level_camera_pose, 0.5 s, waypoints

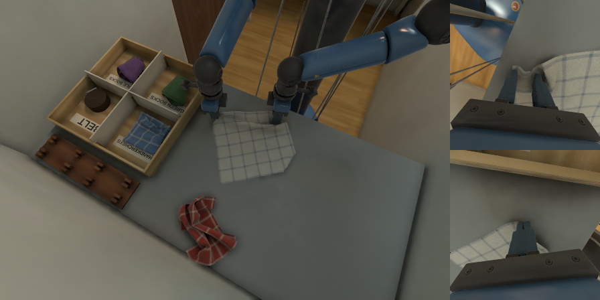R -66 693 417, 0 100 0, 17 0 99, 2. L 157 717 420, -1 100 -3, -17 -3 -99, 31. Base. Camera 731, -4 93 37, 100 4 0
R484673354500600500517500599002 L539679355499600497483497401031 B500500500

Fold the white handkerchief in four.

R483673354500600500517500599000 L539680354499600497483497401021
